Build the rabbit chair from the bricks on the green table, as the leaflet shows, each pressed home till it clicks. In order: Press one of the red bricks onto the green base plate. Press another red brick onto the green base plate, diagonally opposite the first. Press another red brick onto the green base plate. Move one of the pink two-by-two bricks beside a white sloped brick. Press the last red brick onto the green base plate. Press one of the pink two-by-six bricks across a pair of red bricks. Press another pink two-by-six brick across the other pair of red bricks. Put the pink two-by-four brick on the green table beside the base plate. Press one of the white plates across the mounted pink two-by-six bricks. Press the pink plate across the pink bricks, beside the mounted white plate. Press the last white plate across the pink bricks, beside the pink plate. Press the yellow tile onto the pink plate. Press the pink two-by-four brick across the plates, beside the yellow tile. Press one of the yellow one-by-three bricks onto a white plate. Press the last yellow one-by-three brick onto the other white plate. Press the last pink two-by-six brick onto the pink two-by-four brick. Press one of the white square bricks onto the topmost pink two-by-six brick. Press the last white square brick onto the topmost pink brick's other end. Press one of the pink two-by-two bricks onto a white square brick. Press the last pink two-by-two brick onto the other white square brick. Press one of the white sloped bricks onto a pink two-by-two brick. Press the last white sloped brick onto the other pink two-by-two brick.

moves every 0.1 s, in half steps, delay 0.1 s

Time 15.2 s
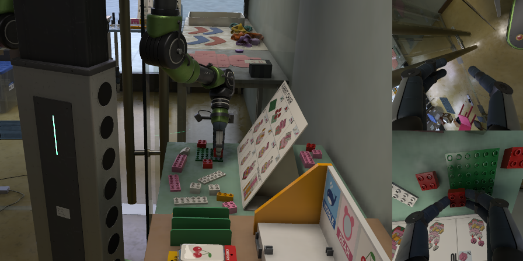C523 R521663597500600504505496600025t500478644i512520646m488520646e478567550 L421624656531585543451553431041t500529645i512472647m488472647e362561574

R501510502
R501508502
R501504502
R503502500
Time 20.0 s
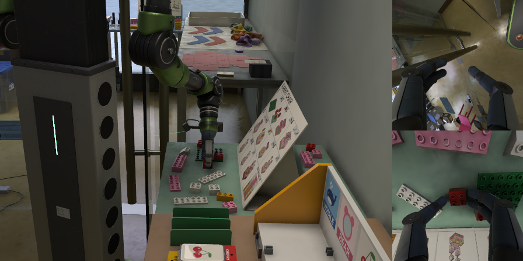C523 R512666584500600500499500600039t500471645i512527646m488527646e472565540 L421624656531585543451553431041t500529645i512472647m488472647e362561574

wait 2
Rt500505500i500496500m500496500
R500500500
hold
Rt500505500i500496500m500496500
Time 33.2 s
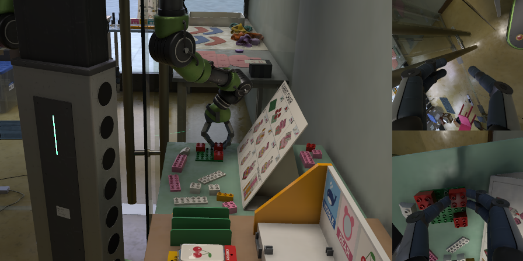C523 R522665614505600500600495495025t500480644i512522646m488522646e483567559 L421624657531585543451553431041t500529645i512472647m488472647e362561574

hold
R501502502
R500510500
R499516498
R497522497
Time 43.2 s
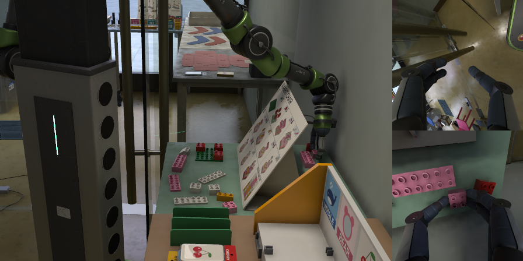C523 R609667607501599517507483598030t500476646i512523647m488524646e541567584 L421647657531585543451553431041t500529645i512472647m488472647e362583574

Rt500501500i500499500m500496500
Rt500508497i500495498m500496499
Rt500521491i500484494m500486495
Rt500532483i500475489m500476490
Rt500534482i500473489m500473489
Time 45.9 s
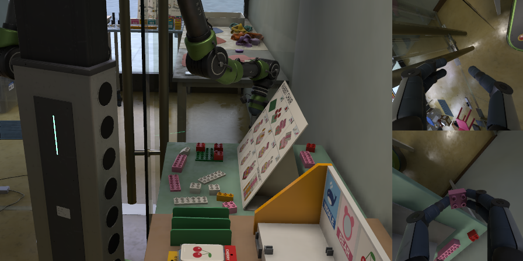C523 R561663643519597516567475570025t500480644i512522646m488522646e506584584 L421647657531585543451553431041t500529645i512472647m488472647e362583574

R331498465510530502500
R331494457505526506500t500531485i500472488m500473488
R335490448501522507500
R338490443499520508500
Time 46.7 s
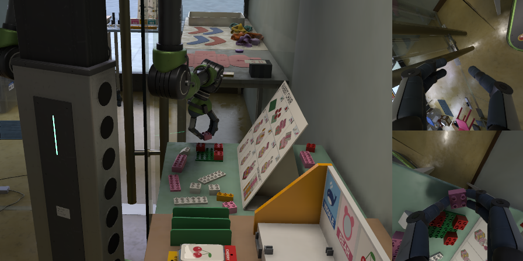C523 R507662630521597513585476547025t500480644i512522646m488522646e481590551 L420647657531585543451553431041t500529645i512472647m488472647e362583574

R419516462
R453522477498504504500
R479520489500502503500
hold
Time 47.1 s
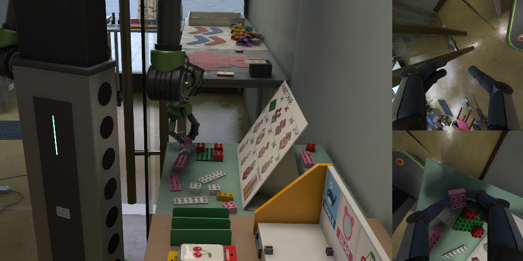C523 R492664623520598509587478544025t500480644i512522646m488522646e481589543 L420647656531585543451553431041t500529645i512472647m488472647e362583574

hold
hold
R500500500
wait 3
R501500502
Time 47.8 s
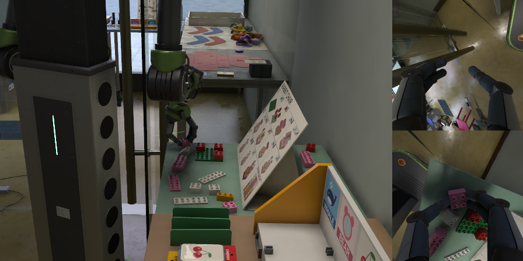C523 R491665623519598509588479543025t500480644i512522646m488522646e481589542 L420647657531585543451553431041t500529645i512472647m488472647e362583574

hold
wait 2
R502506499
R500512497
R500514497
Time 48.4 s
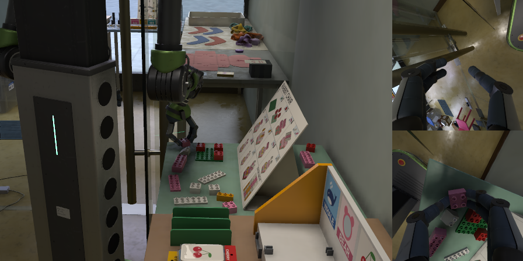C523 R491666623519598509588479543025t500480644i512522646m488522646e481589543 L420647657531585543451553431041t500529645i512472647m488472647e362583574

R499512498
R500508500
hold
hold
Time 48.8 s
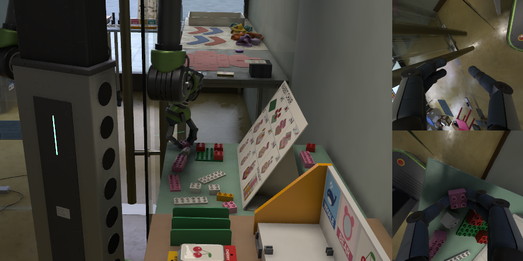C523 R491667623519598509588479543025t500480644i512522646m488522646e481589543 L420647657531585543451553431041t500529645i512472647m488472647e362583574

hold
Rt500516494i500485495m500485495
Rt500499500i500499500m500499500
Rt500498500i500501500m500501500
Rt500498500i500503500m500503500
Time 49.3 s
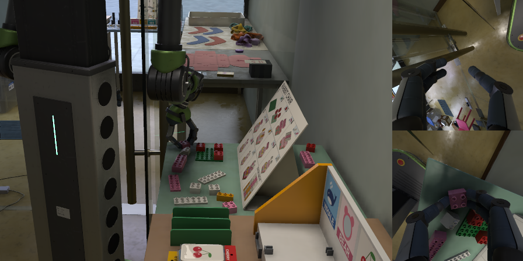C523 R491668623519598509588479543028t500478644i512523646m488523646e481589543 L420647656531585543451553431041t500529645i512472647m488472647e362583574

Rt500497500i500503500m500503500
Rt500497500i500503500m500503500
Rt500496500
Rm500501500
Rt500496501
hold
R499498498
hold
R499494498t500497501
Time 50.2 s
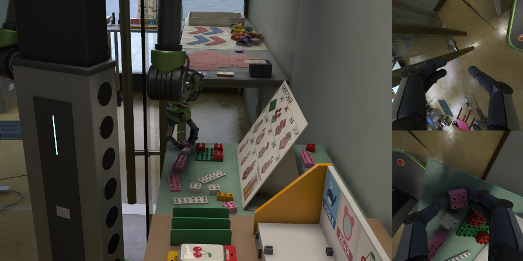C523 R491668623519598509588479543035t500475644i512527647m488527646e481589543 L420647657531585543451553431041t500529645i512472647m488472647e362583574

R500488497
R502478499
R502468499
R505462503i500501500
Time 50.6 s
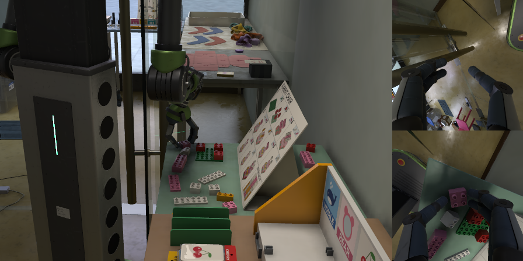C523 R491665623519598509588479543038t500472645i512527647m488527646e481589542 L420647657531585543451553431041t500529645i512472647m488472647e362583574

R511464506m500501500
R526468514503502500500t500499500
R547474523504504502500
R574484536505506503500
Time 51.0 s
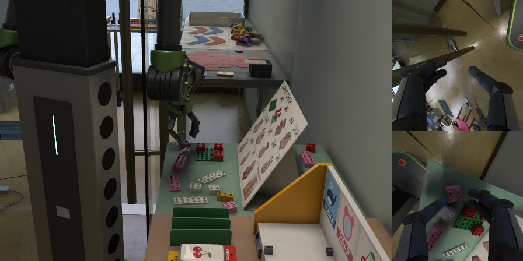C523 R493660624518598510588479543039t500472645i512528647m488528646e480589543 L420647656531585543451553431041t500529645i512472647m488472647e362583574

R600496547508506503500
R622508557508504503500
R641520560508500501500
R652526558506496500500
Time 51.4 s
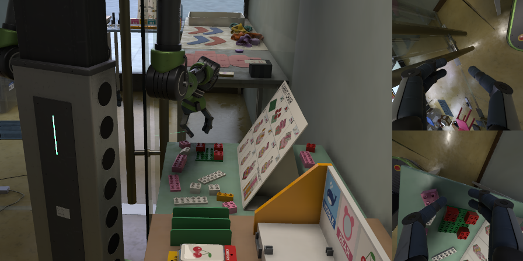C523 R506659631517598513590479540039t500471645i512528647m488528646e481590551 L420647656531585543451553431041t500529645i512472647m488472647e362583574

R658532553503492500500
R662530544501488502500
R662526536498484501500
R658518526496478501500
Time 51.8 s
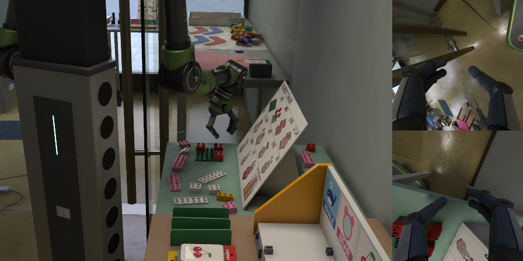C523 R534665640515598516588480543039t500471645i512528647m488528646e494589573 L421647657531585543451553431041t500529645i512472647m488472647e362583574

R655508516493474501500
R648498505490470501500
R646488494487468501500
R643478484484464500500
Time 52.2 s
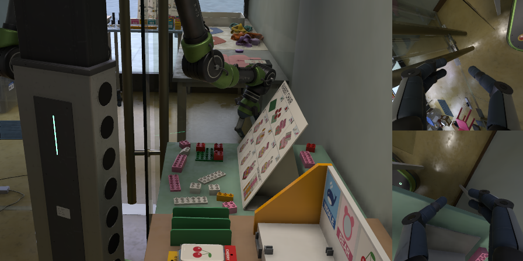C523 R556667643512598515582482554040t500471645i512528647m488528646e508584584 L421647657531585543451553431041t500529645i512472647m488472647e362583574

R641468472483460499500
R633458463482456497500
R623448453480454496500
R616436444480452496500
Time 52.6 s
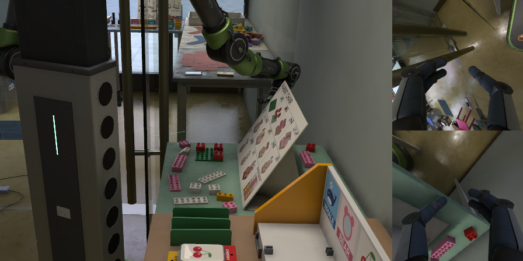C523 R579663640509599509569488571040t500471645i512528647m488528646e526572595 L421647657531585543451553431041t500529645i512472647m488472647e362583574

R609424433481452493500
R598418430479454492500
R581420431481458490500
R560430441484466490500
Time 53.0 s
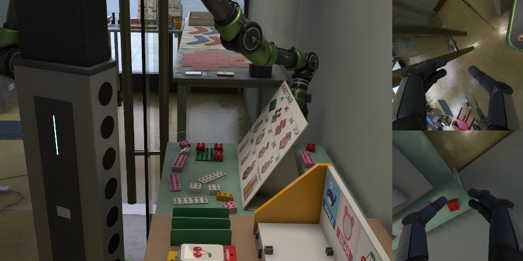C523 R600651629511599500545495589040t500471645i512528647m488528646e535566596 L421647657531585543451553431041t500529645i512472647m488472647e362583574

R541448456489476494500
R523468472493486495500
R511482485
R503492495
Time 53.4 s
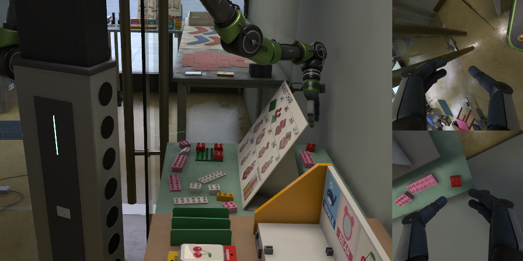C523 R606643622514599496532499595040t500471645i512528647m488528646e535567594 L421647656531585543451553431041t500529645i512472647m488472647e362583574

R499496498499498498500
hold
hold
R499498498
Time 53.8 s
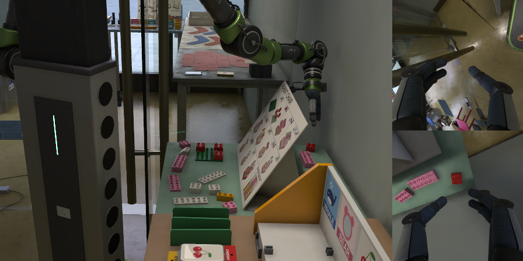C523 R607642621515599495531500595040t500471645i512528647m488528646e534568593 L421647657531585543451553431041t500529645i512472647m488472647e362583574

R500498497
R500498494500502500500 B500500502
R501498489 B500500503
R502498485 B500501505
R504498480500502500500 B500501506
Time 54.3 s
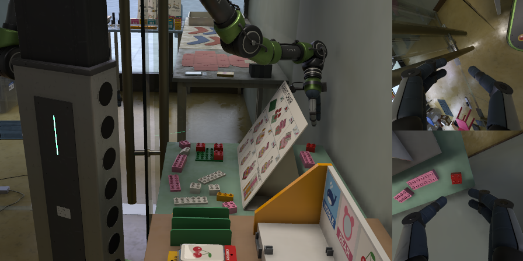C523 R607642621515599495531500595040t500471645i512528647m488528646e534568594 L420647657531585543451553431041t500529645i512472647m488472647e362583574

R506496476500504500500 B501501508
R506496471 B501501509
R509498465500506500500 B501501510
R511500461500506500500 B500501511
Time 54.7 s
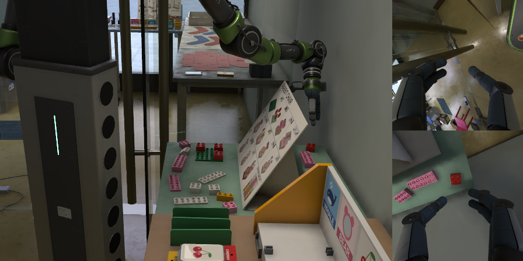C523 R607642622515599495530500595040t500471645i512528647m488528646e534568595 L418647657530585544453553430041t500529645i512472647m488472647e361583573

R513498457500506500500 B500502512
R514498453500506500500 B501502513
R516496449500508500500 B501502515
R516496449500508500500 B501502516
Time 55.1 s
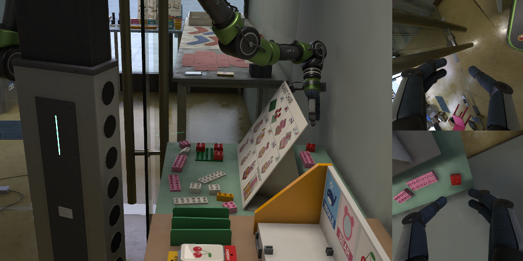C523 R607642622515599495530500595040t500471645i512528647m488528646e533569596 L414647657528585545455553428041t500529645i512472647m488472647e361583571

R519498443500508500500 B501502517
R518498439500508500500 B501502518
R521498433500510497500 B501502519
R521498431499510498500 B501503520
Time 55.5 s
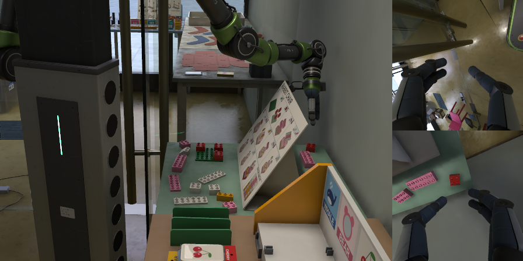C523 R607642623514599495530500595040t500471645i512528647m488528646e532570598 L409647657526585546458553426041t500529645i512472647m488472647e360583569

R522498428499510498500 B501503521
R523498426500510500500 B501503522
R525496422500512500500 B501503522
R526498418500512500500 B501503523
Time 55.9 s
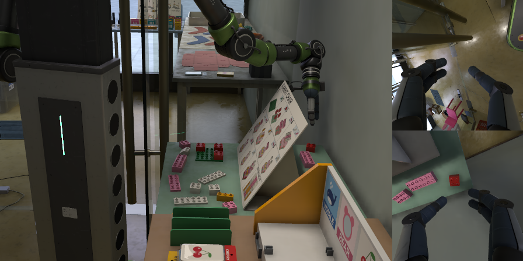C523 R606642624515599495530500596040t500471645i512528647m488528646e530571600 L403647657523585548463553424041t500529645i512472647m488472647e359583566

R528498417500512500500 B501503524
R527498415500512500500 B501503525
R527498415500512500500 B501503525
R527498412500512500500 B501503525
